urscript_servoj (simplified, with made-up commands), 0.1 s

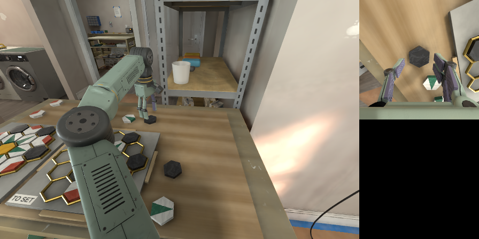R joints -53 109 86 57 76 103 104, 811 244 68, 0 0 -100, -94 35 0, 68. Torso joints 591. Base. Head 8 35. Camera 243 13 431, 81 12 -57, 15 -99 0
servoj([-0.9190, 1.9052, 1.5071, 0.9903, 1.3214, 1.7985, 1.8215])
rq_move(111)
set_torso([0.591])
set_base([0.000, 0.000, 0.0000])
set_head([0.1471, 0.6046])

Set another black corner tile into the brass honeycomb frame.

servoj([-0.9224, 1.9006, 1.5081, 0.9984, 1.3233, 1.7928, 1.8181])
